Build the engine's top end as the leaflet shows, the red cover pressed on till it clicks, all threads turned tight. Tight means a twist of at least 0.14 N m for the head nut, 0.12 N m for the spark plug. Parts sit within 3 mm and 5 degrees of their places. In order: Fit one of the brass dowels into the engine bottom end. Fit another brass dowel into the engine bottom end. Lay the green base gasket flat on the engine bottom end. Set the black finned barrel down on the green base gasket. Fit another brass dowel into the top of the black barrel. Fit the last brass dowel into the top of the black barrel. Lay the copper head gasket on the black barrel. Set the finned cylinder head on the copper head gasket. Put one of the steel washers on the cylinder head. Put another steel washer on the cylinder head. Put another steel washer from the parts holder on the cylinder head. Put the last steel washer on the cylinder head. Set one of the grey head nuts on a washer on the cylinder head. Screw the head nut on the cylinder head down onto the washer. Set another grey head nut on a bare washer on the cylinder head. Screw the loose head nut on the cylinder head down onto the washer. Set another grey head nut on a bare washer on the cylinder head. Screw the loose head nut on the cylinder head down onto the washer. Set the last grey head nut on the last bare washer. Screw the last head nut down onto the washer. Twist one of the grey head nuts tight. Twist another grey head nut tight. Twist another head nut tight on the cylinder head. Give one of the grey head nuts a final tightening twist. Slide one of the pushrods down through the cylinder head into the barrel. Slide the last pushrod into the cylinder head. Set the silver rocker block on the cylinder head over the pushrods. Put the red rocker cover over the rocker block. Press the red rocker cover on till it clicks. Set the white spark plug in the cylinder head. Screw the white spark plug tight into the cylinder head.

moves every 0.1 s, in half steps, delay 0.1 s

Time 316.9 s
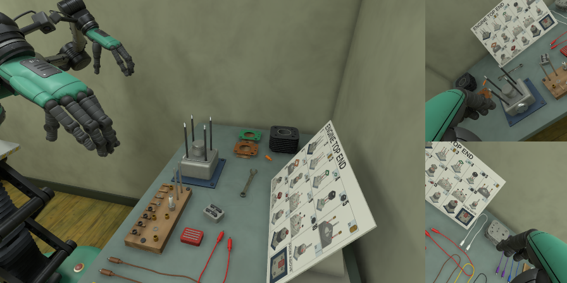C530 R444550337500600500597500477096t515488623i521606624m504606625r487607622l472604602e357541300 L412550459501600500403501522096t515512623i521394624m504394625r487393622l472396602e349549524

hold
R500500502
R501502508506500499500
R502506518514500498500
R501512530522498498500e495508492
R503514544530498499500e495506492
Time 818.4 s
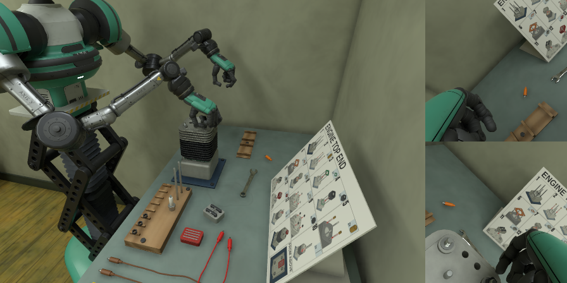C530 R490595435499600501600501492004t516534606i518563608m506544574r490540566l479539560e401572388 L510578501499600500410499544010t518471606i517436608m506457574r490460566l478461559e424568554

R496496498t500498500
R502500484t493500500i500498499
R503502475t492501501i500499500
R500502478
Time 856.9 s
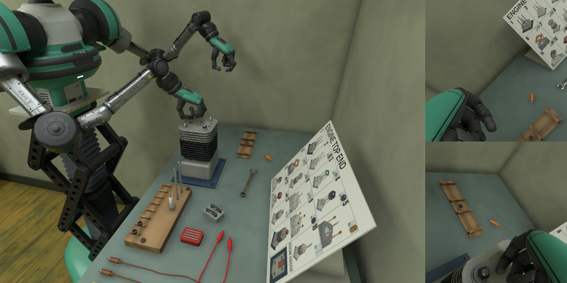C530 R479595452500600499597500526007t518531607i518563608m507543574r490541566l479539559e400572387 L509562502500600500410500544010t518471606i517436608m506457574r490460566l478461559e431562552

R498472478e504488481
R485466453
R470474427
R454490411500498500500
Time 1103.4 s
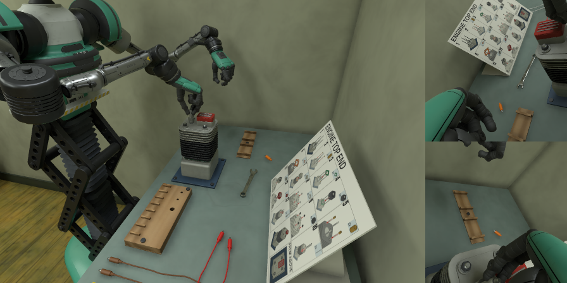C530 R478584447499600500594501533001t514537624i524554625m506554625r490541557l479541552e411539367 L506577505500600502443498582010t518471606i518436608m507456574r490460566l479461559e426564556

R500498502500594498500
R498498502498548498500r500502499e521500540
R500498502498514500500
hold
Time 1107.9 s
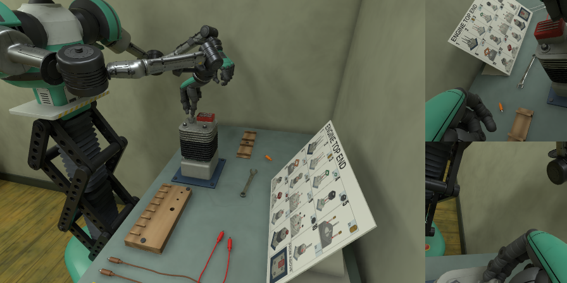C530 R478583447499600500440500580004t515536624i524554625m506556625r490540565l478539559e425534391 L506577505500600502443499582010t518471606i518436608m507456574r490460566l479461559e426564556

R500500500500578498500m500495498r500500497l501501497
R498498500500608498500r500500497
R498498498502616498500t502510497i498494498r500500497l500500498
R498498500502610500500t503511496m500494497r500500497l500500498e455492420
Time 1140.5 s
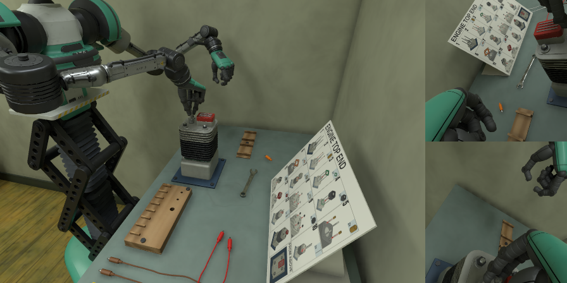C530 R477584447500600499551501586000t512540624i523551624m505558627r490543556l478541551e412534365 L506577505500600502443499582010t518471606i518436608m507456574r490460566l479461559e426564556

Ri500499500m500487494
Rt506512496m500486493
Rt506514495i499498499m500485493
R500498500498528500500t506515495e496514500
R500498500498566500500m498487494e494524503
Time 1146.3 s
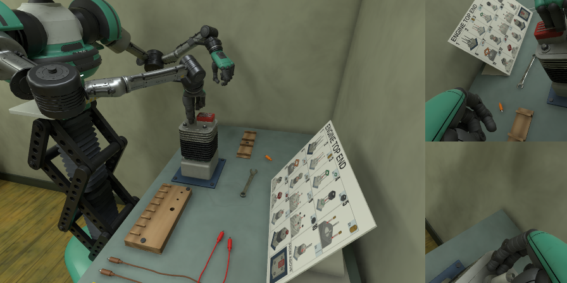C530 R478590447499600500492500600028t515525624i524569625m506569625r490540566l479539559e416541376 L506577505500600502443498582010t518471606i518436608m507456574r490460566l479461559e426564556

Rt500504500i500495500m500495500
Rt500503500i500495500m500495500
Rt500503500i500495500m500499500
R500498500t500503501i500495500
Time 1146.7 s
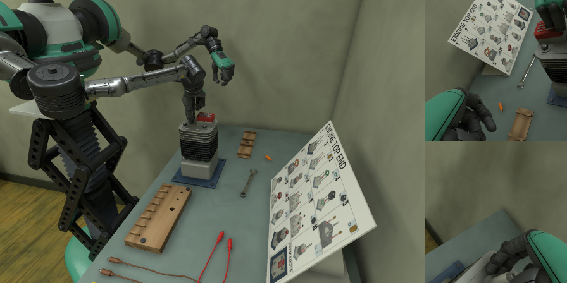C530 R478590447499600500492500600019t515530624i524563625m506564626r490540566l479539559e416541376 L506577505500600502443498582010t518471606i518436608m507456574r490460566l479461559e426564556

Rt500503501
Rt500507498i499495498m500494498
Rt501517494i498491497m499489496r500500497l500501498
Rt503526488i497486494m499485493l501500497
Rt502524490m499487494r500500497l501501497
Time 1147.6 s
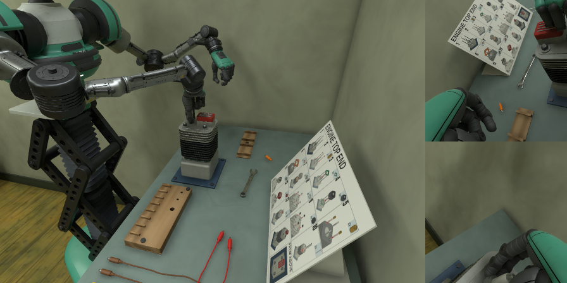C530 R478590447499600500492500600012t516533624i524559625m506562625r490540561l479540556e416541376 L506577505500600502443499582010t518471606i518436608m507456574r490460566l479461559e426564556

R500498498498504498500t502525489i497486494m499486494l500500498
R500498498500510498500t501522491i497488495m499487495r500501497l500501498
R500498498500518500500t501525490i497486495m500486494l500501498
R500498498500522500500t502528488i497485494m499484493
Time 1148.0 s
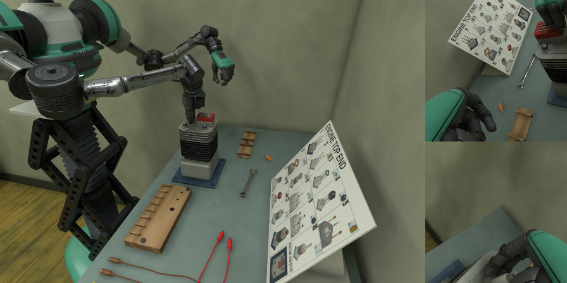C530 R478590447500600499495500600012t516533624i524558625m506562625r490540558l479540553e416541375 L506577505500600502443499582010t518471606i518436608m507456574r490460566l479461559e426564556

R500498498500520500500t503530487m499483492r499501499l500501499
Rl500501499
Rt505530487r499501499
Rr500502499
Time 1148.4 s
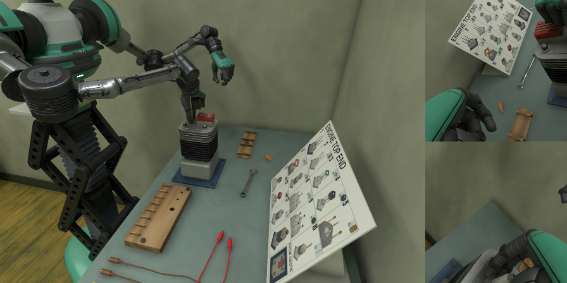C530 R477590447499600500507500600011t513534624i524557625m506562626r490541557l478542551e414541372 L506577505500600502443499582010t518471606i518436608m507456574r490460566l479461559e426564556

hold
hold
R502498498500510500500
R502498498500518500500
R502498498500522500500
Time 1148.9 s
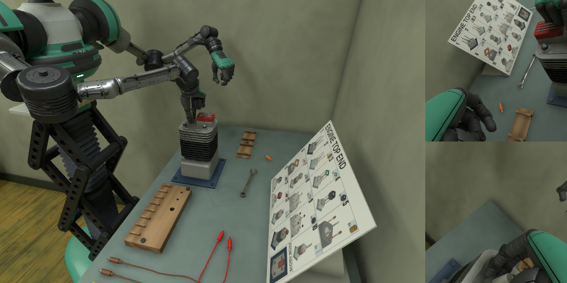C530 R477590447499600500511500599011t513534624i524557625m506563626r490543556l478542551e414541372 L506577505500600502443499582010t518471606i518436608m507456574r490460566l479461559e426564556

R502498498498522500500
R504498498t507530487
R504498498500506500500
hold
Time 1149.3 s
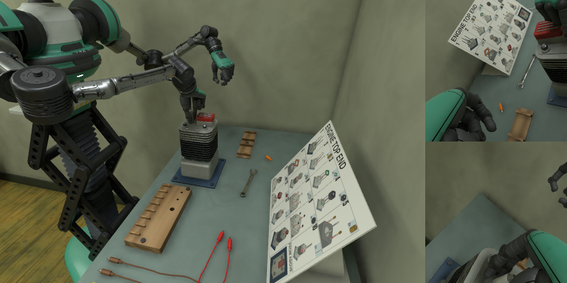C530 R477590447499600499522501598011t512534624i524557625m506563626r490543556l478542551e412541370 L506577505500600502443499582010t518471606i518436608m507456574r490460566l479461559e426564556

Rt509530486
hold
hold
R504498498500510498500
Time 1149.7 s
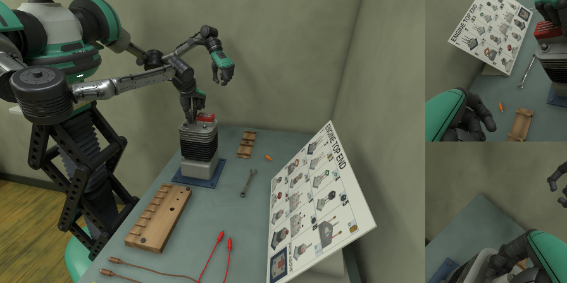C530 R477590447499600500522500598011t513534624i524557625m506563626r490543556l478542551e412541369 L506577505500600502443499582010t518471606i518436608m507456574r490460566l479461559e426564556

R504498498500520498500
R504498498500524500500
R504498498500522500500e497490488
hold
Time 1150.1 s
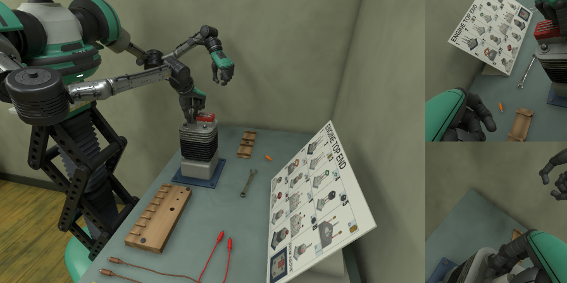C530 R477590447499600500534500594011t513534624i524557625m506563626r490543556l478542551e411541368 L506577505500600502443499582010t518471606i518436608m507456574r490460566l479461559e426564556

R504498498500506500500
hold
hold
hold
R504496498498498498500t505516495i498493497m500490496
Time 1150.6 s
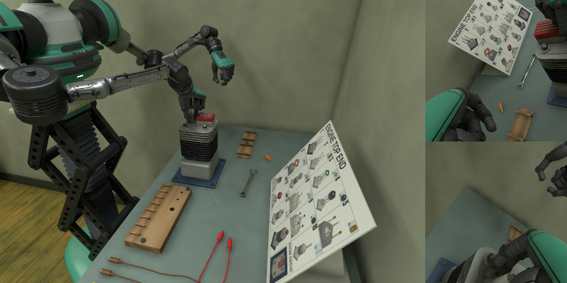C530 R477590447499600500537500593011t513534624i524557625m506563626r490543556l478542551e411540367 L506577505500600502443499582010t518471606i518436608m507456574r490460566l479461559e426564556

R504496498498494498500t501500500i500499500m500499500
R504496498500494498500t500499500i500501500m500501500
R504492498500498500500t500499500i500501500m499501500
R502474498t500499499i500502499m500502499
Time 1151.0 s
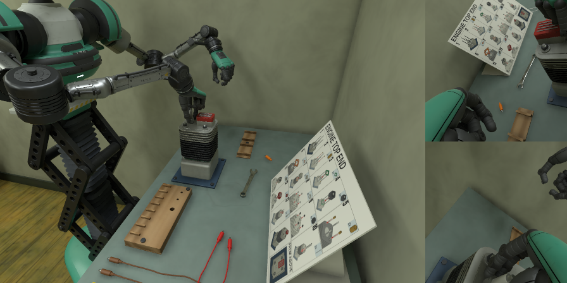C530 R477590447500600500533500594015t514532624i524559626m506565626r490543556l478542551e411540367 L506577505500600502443499582010t518471606i518436608m507456574r490460566l479461559e426564556

R500452500t500498499i499502499m500502499
R496428498500502500500t500494500i499508499m500506499r500498504l500499503
R491416495500504500500t501494501i500508501m500503500r500499503
R480424484500516500500t501496501m500501500r500498507l501498506
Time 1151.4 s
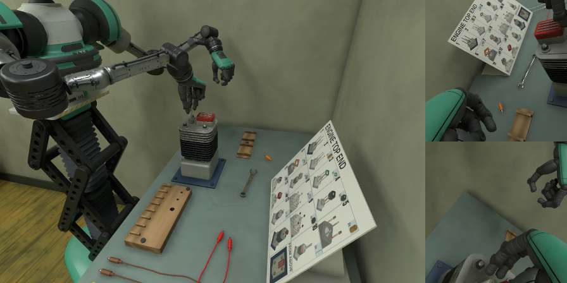C530 R477579447500600499535501594023t514528623i524564625m506569625r490542558l478541552e412537366 L507577505500600502443498582010t518471606i518436608m507456574r490460566l479461559e426564556

R471444475500528500500r500500504l500499503e475466458
R464454470500536500500r500500504l500500503
R462456468500536502500r500500502l500500502
R462456468500536502500r500500502
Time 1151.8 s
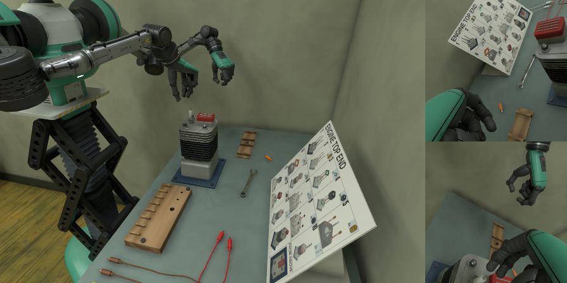C530 R471567442500600499553500585027t515526624i524568626m506569625r490541563l478540557e408530359 L506577505500600502443498582010t518471606i518436608m507456574r490460566l479461559e426564556

R464456470500534500500
R467460473500532500500r500500502l501500501
R471468477500526500500r500499501
R480476482500520502500r500499501
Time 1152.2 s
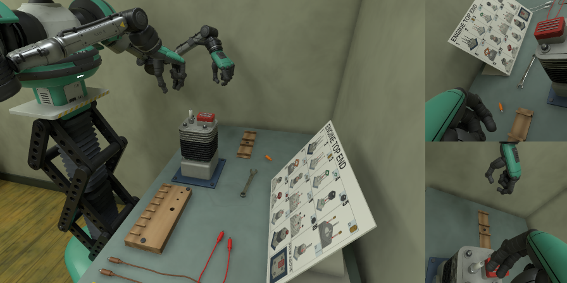C530 R464558436500600499572500570027t515526624i524568626m506569625r490541565l479540558e400525352 L506577505500600502443499582010t518471606i518436608m507456574r490460566l479461559e426564556

R487482487500514502500l500499501
hold
hold
R500500500
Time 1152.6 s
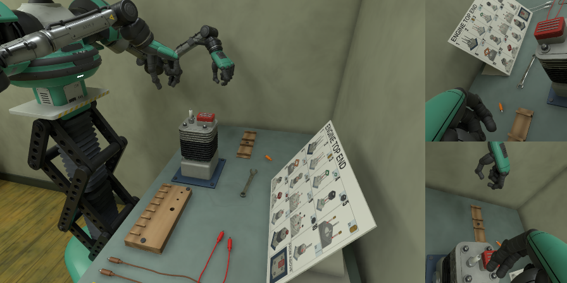C530 R461555434500600500577500563027t515526624i524568626m506569625r490540566l479539560e397523349 L506577505500600502443499582010t518471606i518436608m507456574r490460566l479461559e426564556

hold
hold
hold
hold
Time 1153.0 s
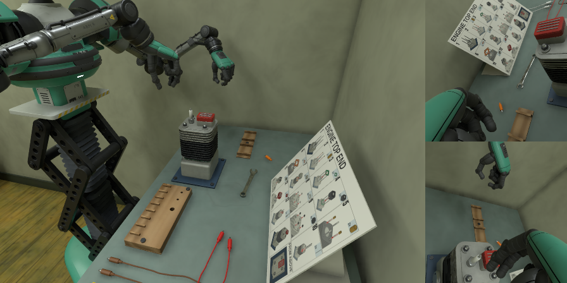C530 R461555434500600500577501564027t515526624i524568626m506569625r490540566l479539560e398523349 L506577505500600502443498582010t518471606i518436608m507456574r490460566l479461559e426564556

hold
hold
hold
hold
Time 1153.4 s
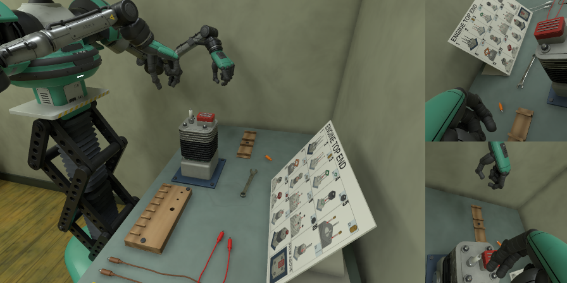C530 R461555434500600500577501564027t515526624i524568626m506569625r490540566l479539560e398523349 L506577505500600502443498582010t518471606i518436608m507456574r490460566l479461559e426564556

done
